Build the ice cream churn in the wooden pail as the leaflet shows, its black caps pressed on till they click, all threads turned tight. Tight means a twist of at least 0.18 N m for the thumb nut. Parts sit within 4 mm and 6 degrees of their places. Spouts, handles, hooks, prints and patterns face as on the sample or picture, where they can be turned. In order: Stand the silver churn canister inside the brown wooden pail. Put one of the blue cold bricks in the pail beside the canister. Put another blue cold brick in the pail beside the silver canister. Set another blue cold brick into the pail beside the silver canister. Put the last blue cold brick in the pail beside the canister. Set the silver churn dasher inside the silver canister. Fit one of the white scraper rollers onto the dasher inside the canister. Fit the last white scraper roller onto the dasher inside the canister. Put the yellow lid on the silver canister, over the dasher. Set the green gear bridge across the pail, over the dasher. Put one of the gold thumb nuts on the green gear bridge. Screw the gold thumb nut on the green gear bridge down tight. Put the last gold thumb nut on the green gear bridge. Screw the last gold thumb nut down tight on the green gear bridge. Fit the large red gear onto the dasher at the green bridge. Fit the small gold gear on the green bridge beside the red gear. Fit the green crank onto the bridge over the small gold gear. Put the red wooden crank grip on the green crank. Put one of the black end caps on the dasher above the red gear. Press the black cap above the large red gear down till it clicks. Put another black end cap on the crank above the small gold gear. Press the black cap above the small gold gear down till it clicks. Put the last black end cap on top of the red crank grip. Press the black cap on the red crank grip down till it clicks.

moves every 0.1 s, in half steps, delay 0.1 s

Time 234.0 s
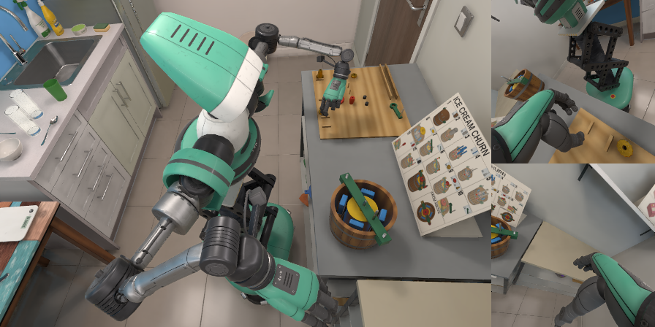C553 R505641277500600500595500468096t515488623i521606624m504606625r487607622l472604602e417646281 L561722480501600500555500584041t515481624i524425625m506425625r490460566l478461559e501660523

L497528569501540501500
L497538567500538500500
L498546559500534500500
L499548544500524500500
L499544524503514500500
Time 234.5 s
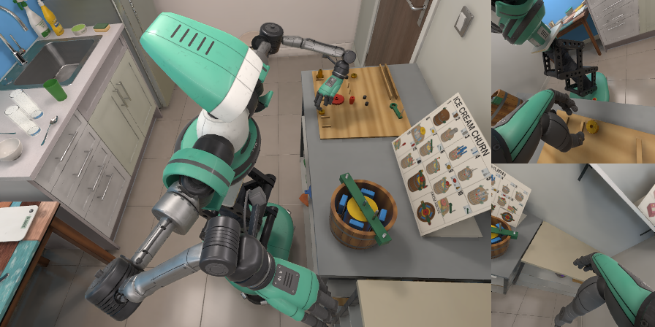C553 R505641277500600500595500468096t515488623i521606624m504606625r487607622l472604602e417646281 L560731496500600499578500562041t515481624i524425625m506425625r490460566l478461559e505659522

L500532508
L500518500
hold
L500500500
hold
hold
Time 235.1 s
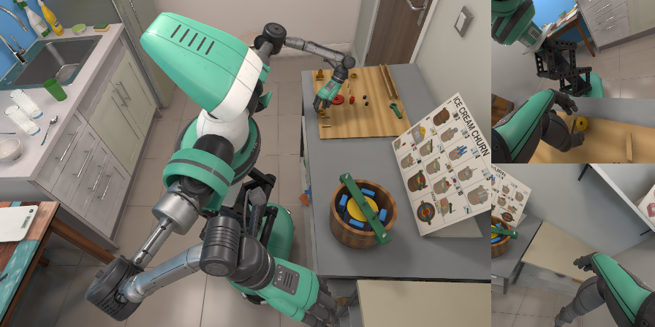C553 R505641277500600500595500468096t515488623i521606624m504606625r487607622l472604602e417646281 L560736498500600501581499559041t515481624i524425625m506425625r490460566l478461559e508659521

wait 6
L500504500
L499508501
L499516501497500500500
L499520501
L500522500
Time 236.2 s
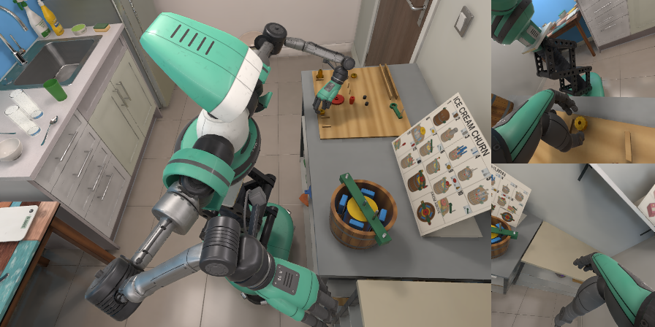C553 R505641277500600500595500468096t515488623i521606624m504606625r487607622l472604602e417646281 L560739498500600500580500559041t515481624i524425625m506425625r490460566l478461559e508659521

L500520500
L500518500
L500514500
L500508500
hold
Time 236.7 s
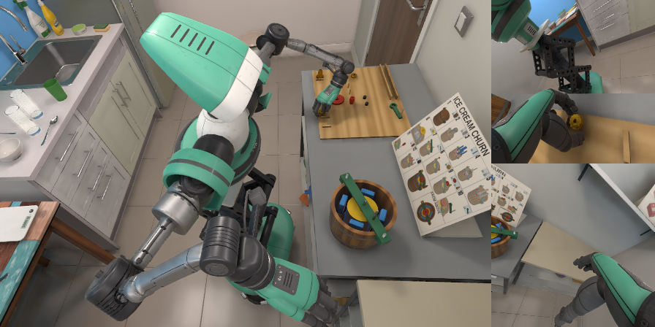C553 R505641277500600500595500468096t515488623i521606624m504606625r487607622l472604602e417646281 L560743498500600500580500559041t515481624i524425625m506425625r490460566l478461559e510660520

hold
Lt500497500i500503500m500503500
Lt500495500i500505500m500505500
Lt500495500i500505500m500505500
Lt500496500i500505500m500505500
Lt500496500i500505500m500505500
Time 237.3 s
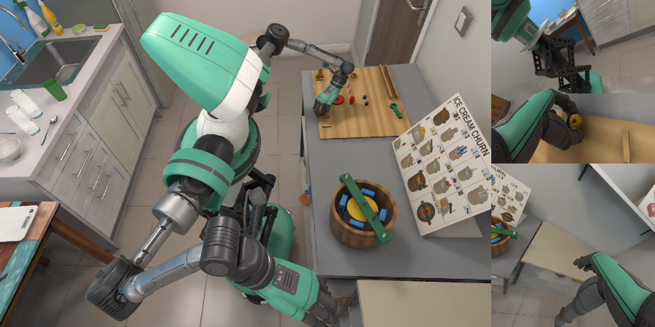C553 R505641277500600500595500468096t515488623i521606624m504606625r487607622l472604602e417646281 L560743498500600500580500559032t515477624i524430625m506430625r490460566l478461559e510660520

Lt500496500i500505500m500505500
Lt500496500i500505500m500505500
Lt500496500i500506500m500505500
Lt500499500i500501500m500501500
Lt501494499i499502499m500502499r500500499
Lt501489497i499504498m500503498r500500497l501500498
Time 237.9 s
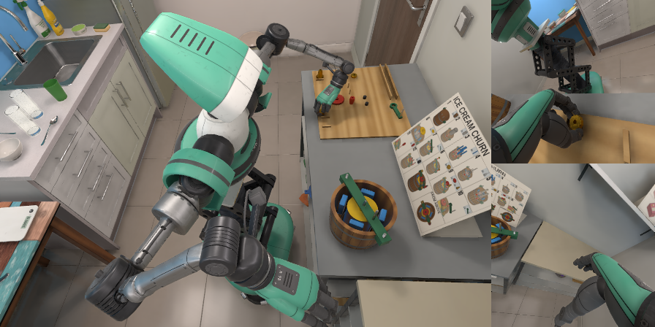C553 R505641277500600500595500468096t515488623i521606624m504606625r487607622l472604602e417646281 L560743498500600499580500559024t515475625i524436626m506436626r490460566l478461559e510660520

Lt501487497i499506498m500505498
Lt501488497m500505498r500500497l501500497
Lt501488497i499507498m500506498r500500497
Lr500500497l501500498
Lr500500497l500500498
hold
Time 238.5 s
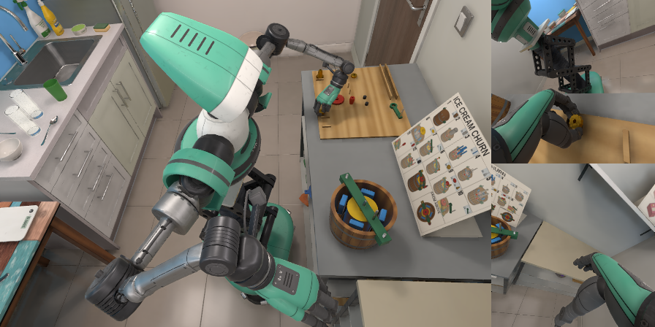C553 R505641277500600500595500468096t515488623i521606624m504606625r487607622l472604602e417646281 L560743498500600500580500559022t515473624i524436625m506436625r490460561l479460555e510660520

Lr500499497l500500498
hold
Lr500499498l500499498
L499492499
L500480497
L501460487500496500500r499499499l500499499
L504440467500488500500
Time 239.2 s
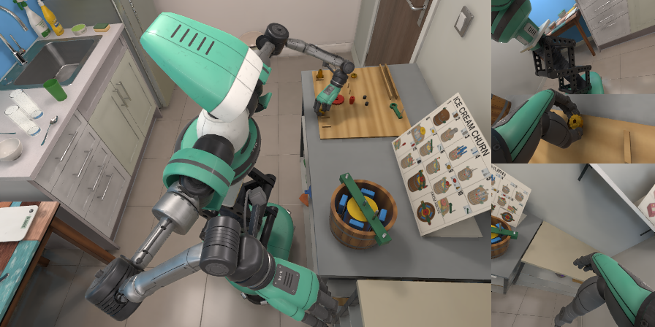C553 R506641277500600500595500468096t515488623i521606624m504606625r487607622l472604602e417646281 L560742498500600499580500559022t515473624i524436625m506436625r490459557l478459552e509660520

L504432442500480500500
L506436416500472500500r500498499l500499499
L509446399500466500500
L510456392500464500500
L511464388500462500500
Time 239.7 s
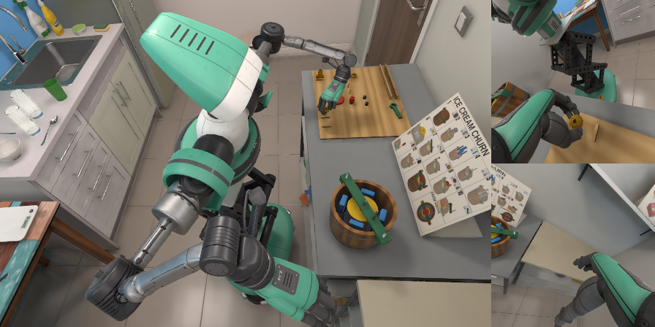C553 R505641277500600500595500468096t515488623i521606624m504606625r487607622l472604602e417646281 L562727482501600500568500573022t515473624i524436625m506436625r490457556l478458551e506659521

L510468387499460501500
L509468385497460500500
L509468385499462499500
L510468384499462499500
L511470385499460499500
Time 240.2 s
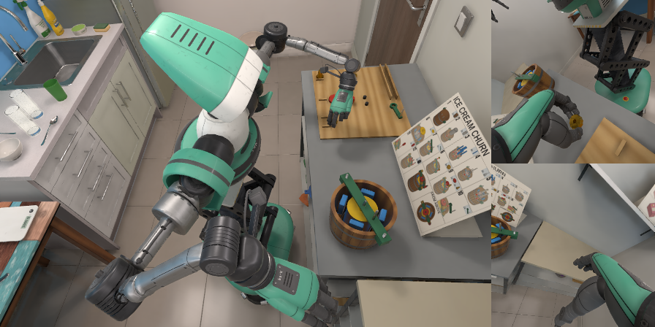C553 R505641277500600500595500468096t515488623i521606624m504606625r487607622l472604602e417646281 L565718454500600500541500591022t515473624i524436625m506436625r490457556l478458551e510658520

L511470385497460500500
Re501500501 L511468385497460500500e546484475
L511468385499460499500
L511468385500460497500
L509470385499462499500
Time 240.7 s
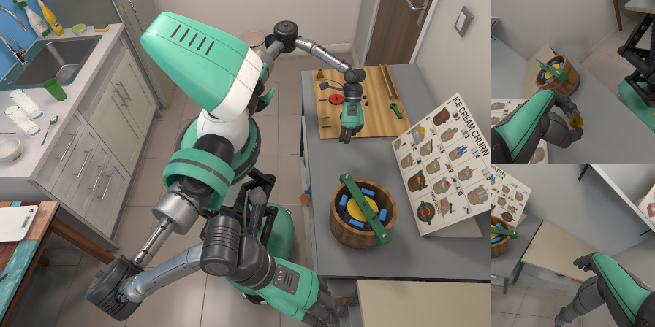C553 R505641277500600500595500468096t515488623i521606624m504606625r487607622l472604602e417646281 L568710426500600499508501600022t515473624i524436625m506436625r490457556l478458551e521655514

L511468385499462499500
L511468385499460499500e567466434
L510468384499460499500e566456424
L511468385499460499500e561454417
L511470385499460499500e558454403
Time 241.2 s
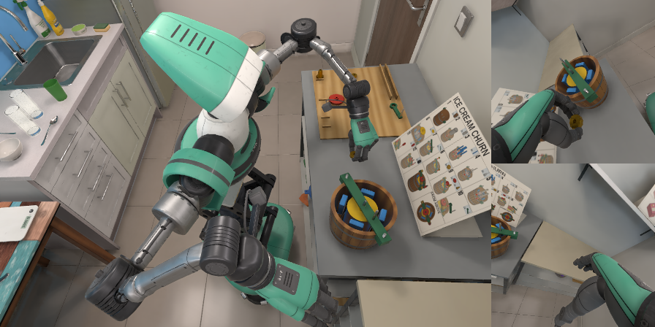C553 R506641277500600500595500468096t515488623i521606624m504606625r487607622l472604602e416646281 L570702398499600499475501597022t515473624i524436625m506436625r490457556l478458551e538647500

L511470385499460499500e551454396
L511468382500460497500
L511468385500460497500
L510468384499460499500
L511468385499460499500e513464373
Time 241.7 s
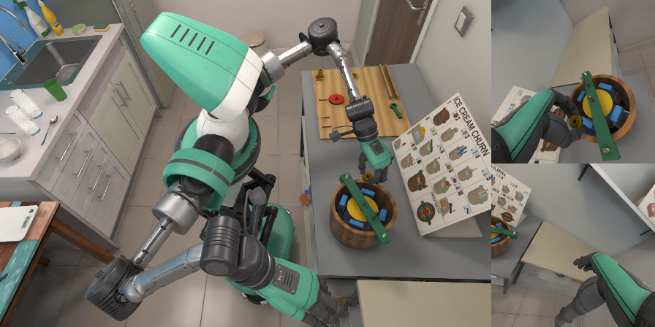C553 R506641277500600500595500468096t515488623i521606624m504606625r487607622l472604602e417646281 L573695369499600499445500583022t515473624i524436625m506436625r490457556l478458551e550636474

L510470384499460499500
L510478384500460497500
L510490384500462497500
L509512397500466497500
L508538421499472499500e480518400
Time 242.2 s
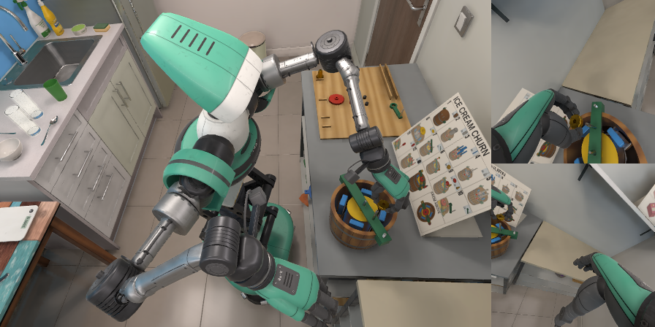C553 R505641277500600500595500468096t515488623i521606624m504606625r487607622l472604602e417646281 L576689341499600499420500560022t515473624i524436625m506436625r490457556l478458551e551631441

L505554449499482499500e486524434
L504556476499490499500e492520462
L503544491e500520483
L503526500
L501510501
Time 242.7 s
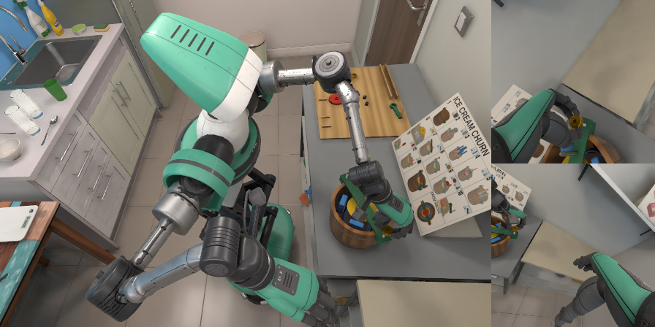C553 R505642277500600500595500468096t515488623i521606624m504606625r487607622l472604602e417646281 L577700328499600498412500548022t515473624i524436625m506436625r490457556l478458551e548636425

hold
hold
hold
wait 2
L500500500501500499500
L499504499503500497500
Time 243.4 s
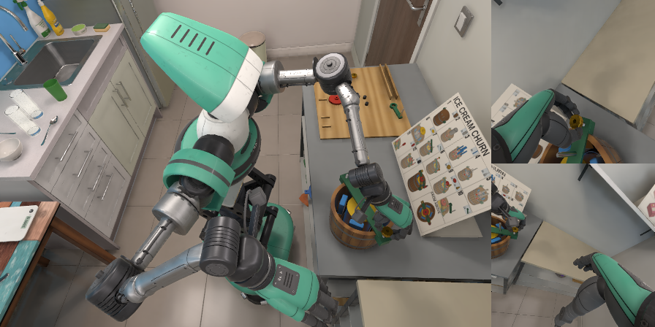C553 R506642277500600500595500468096t515488623i521606624m504606625r487607622l472604602e417646281 L577701328499600498412500548022t515473624i524436625m506436625r490457556l478458551e548637425

L499508499504500496500
L499510499
L500512500
L499512501
L500498500
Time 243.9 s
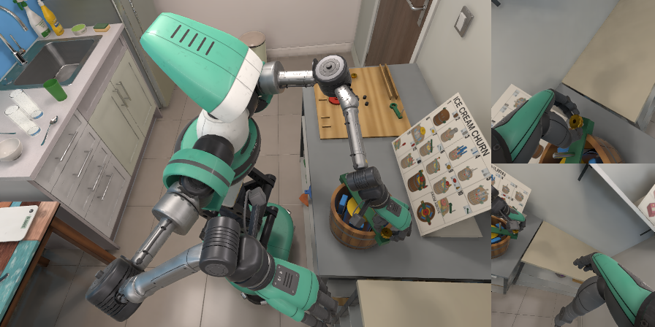C553 R505641277500600500595500468096t515488623i521606624m504606625r487607622l472604602e417646281 L577703328501600500412501548022t515473624i524436625m506436625r490457556l478458551e548638424

L500492500
hold
hold
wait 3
L500502500
L500504500
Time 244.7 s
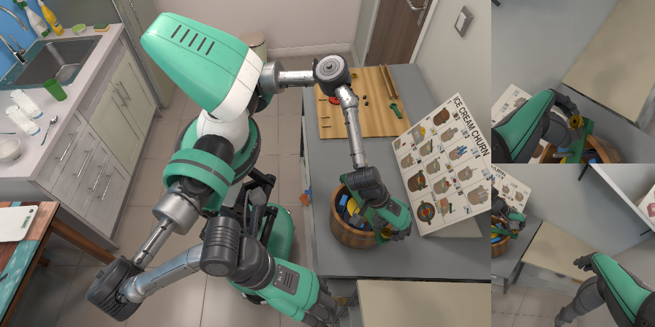C553 R505642277500600500595500468096t515488623i521606624m504606625r487607622l472604602e417646281 L577703328501600500412501548022t515473624i524436625m506436625r490457556l478458551e548638424

L500508500
L500510500
L500510500
L500508500
hold
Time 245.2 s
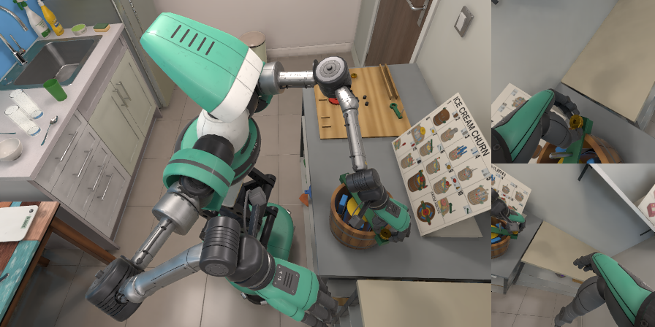C553 R505641277500600500595500468096t515488623i521606624m504606625r487607622l472604602e417646281 L577705328501600500412501548022t515473624i524436625m506436625r490457556l478458551e548639423

L500502500
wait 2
Lt501489497i499505499m500504498
Lt500495499i500502499m500502499
L500500500t500501500i500499500m500499500
Lt500501500i500499500m500499500
Lt500502500i500498500m500498500
Lt500502500i500498500m500498500
Lt500504500i500495500m500495500
Lt500505500i500493500m500493500r500501502l500500503
Lt500503500r500502506l500501504
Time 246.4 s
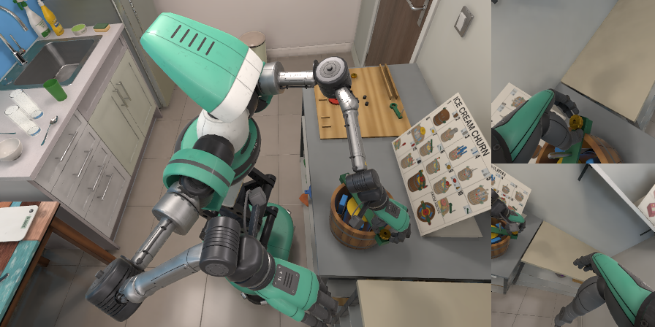C553 R505642277500600500595500468096t515488623i521606624m504606625r487607622l472604602e417646281 L577706328501600500412501548031t515477624i524432625m506432625r490457556l478458551e548639423

Lr500502504l501503506
Lr500503504l501501503
Lr500502503l500500502
L501498501499500499500r500501503l500500502
L506496500494500492500
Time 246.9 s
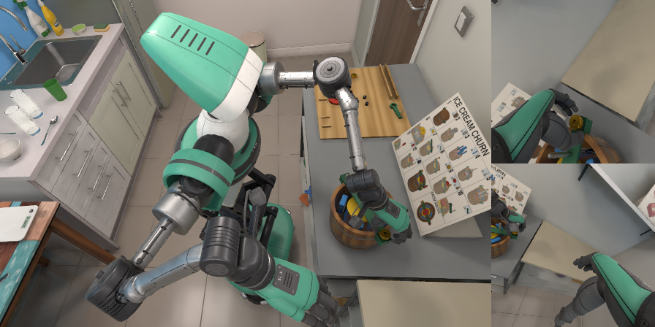C553 R505642277500600500595500468096t515488623i521606624m504606625r487607622l472604602e417646281 L577706328501600500412501548037t515480624i524427625m506427625r490461563l478459557e548639423

L510494498489500486500r500500502
L516494504489500486500r500500502l500500501
L521496512r500499501
L530498512t500497500r500499501l501501501
L535500504
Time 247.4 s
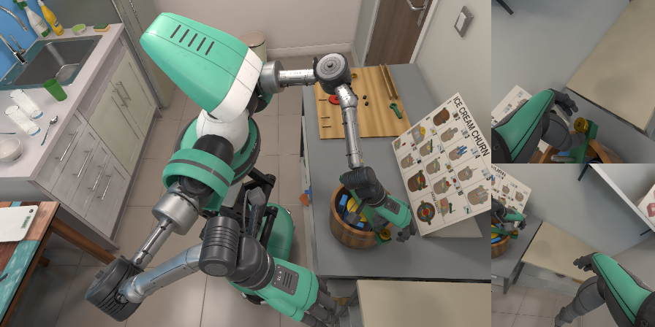C553 R505641277500600500595500468096t515488623i521606624m504606625r487607622l472604602e417646281 L580705329510599494413511548041t516483625i524427625m506427625r490460565l478460559e549638426

L532502490t499494499
L527502478t500493499e493506479
L515500470t502493499
L502498466t504494499
L487498468t505495500
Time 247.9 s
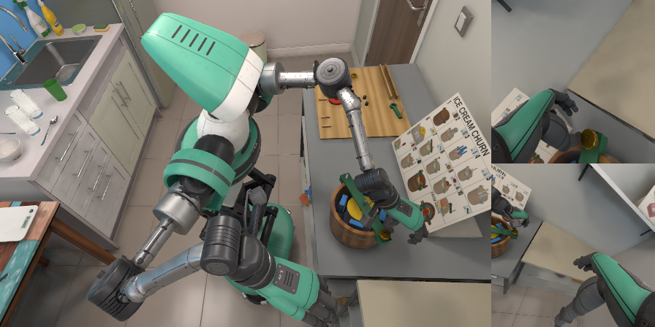C553 R506642277500600500595500468096t515488623i521606624m504606625r487607622l472604602e417646281 L587705326509599494413511548036t511479624i524427625m506427625r490460566l479461559e548640424

L474500472t506499500e496522482
L466502483t506503501e503528494
L463502495t505506501e507528504
L466502509t503509502
L472502520t500511502
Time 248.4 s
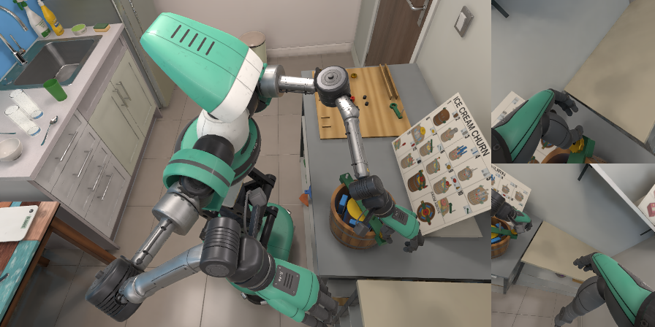C553 R505642276500600500595500468096t515488623i521606624m504606625r487607622l472604602e417646281 L581705321510599494413511548029t519471623i524427625m506427625r490460566l479461559e548645420

L485502530t498511502
L498500534t497508501
L510500532t495505500
L522500527t495502500
L528500514t495499500
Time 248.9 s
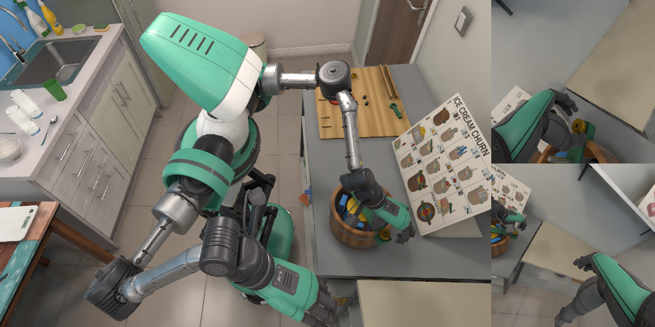C553 R505641277500600500595500468096t515488623i521606624m504606625r487607622l472604602e416646281 L579705328510599494413511547042t517485625i524427625m506427625r490460566l479461559e550644426

L533502504t496497500
L528502491t498496499
L522500480t500495499
L512498470t501495499
L502498466t504494500
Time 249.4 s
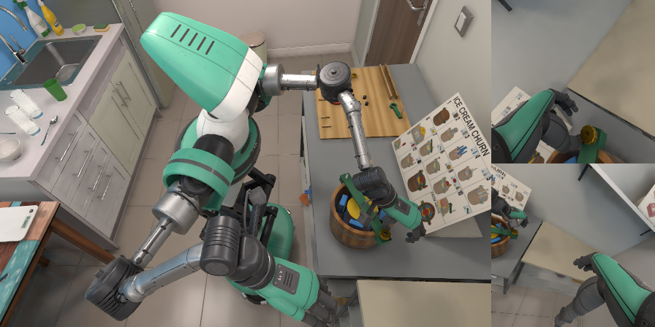C553 R506641277500600500595500468096t515488623i521606624m504606625r487607622l472604602e417646281 L586705328509599494413511548041t510483624i524427625m506427625r490460566l479461559e551646427

L487500468t506494500
L476500471t508496500e488498475
L466502481t509501501e491492486
L462502493t508506502
L463502509t505509502
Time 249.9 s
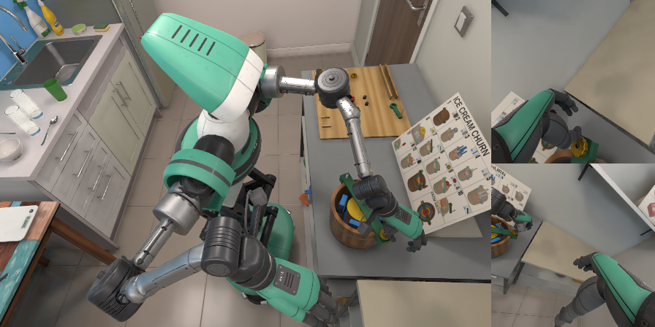C553 R506642276500600500595500468096t515488623i521606624m504606625r487607622l472604602e417646281 L583705321509599494413511548028t516470623i524427625m506427625r490460566l479461559e548646420

L471502522t501511502
L485500530t499509501
L498500534t497506500
L512500531t496504500
L519500527t495501500
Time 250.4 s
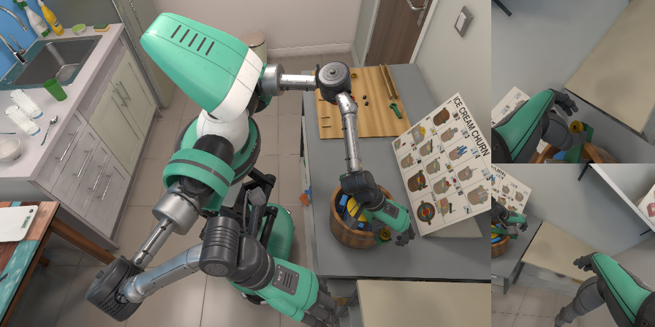C553 R505641277500600500595500468096t515488623i521606624m504606625r487607622l472604602e417646281 L579705327510599494413511548041t520483625i524427625m506427625r490460566l479461559e550645425

L516500521t495498500
L506500517t496496500
L489500500t499496499
L476498485e493492485
L477498480t501498500
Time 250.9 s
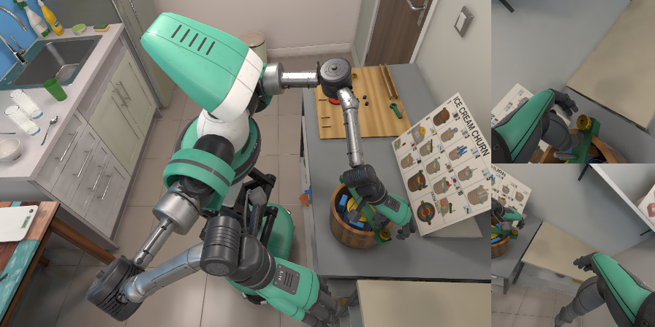C553 R506641277500600500595500468096t515488623i521606624m504606625r487607622l472604602e417646281 L580705330509599494413511548039t514481624i524427625m506427625r490460566l479461559e552644430

hold
L497500497
L499500501
hold
hold
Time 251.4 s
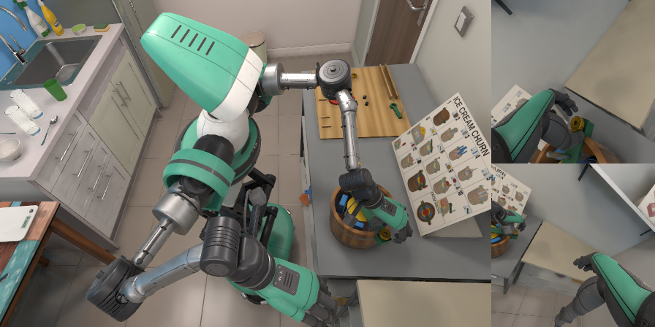C553 R506642277500600500595500468096t515488623i521606624m504606625r487607622l472604602e417646281 L577705328509599494413511548038t515480625i524427625m506427625r490460566l479461559e551644427

hold
L504498499499500501500
L510498498
L518498507
L524498512
L531500511t499497499
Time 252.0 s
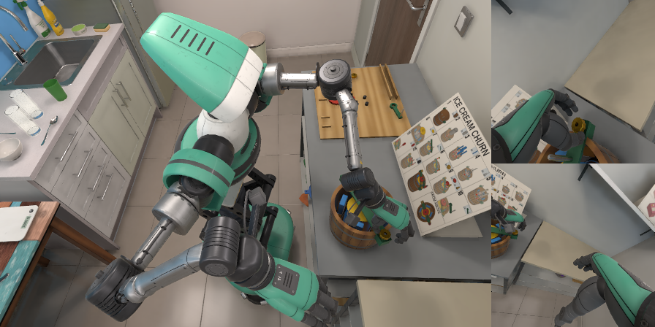C553 R505642277500600500595500468096t515488623i521606624m504606625r487607622l472604602e417646281 L579705328509599493413511548040t516482625i524427625m506427625r490460566l479461559e551644427

L535500504t499495499
L532502490t499493499
L524502479t500492499
L511500469
L500500466t504494499
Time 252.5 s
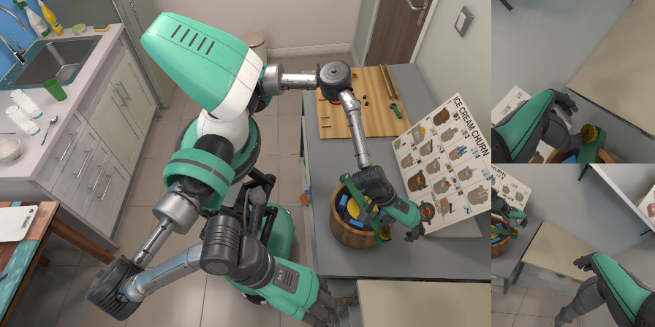C553 R506641277500600500595500468096t515488623i521606624m504606625r487607622l472604602e417646281 L586705328509599494413511548039t512481624i524427625m506427625r490460566l479461559e551646427

L485500469
L473502473t507499500
L464502485t507503501e493494485
L462502496t506507502e497490497
L468502513t503510503e503486511
